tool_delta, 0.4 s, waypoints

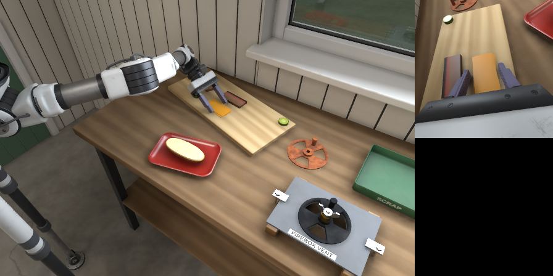R 15 712 880, 55 64 -54, -70 1 -71, 63. Base. Camera 746, -2 71 70, 100 3 0

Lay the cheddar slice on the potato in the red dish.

R501500498500500500460 B500500500
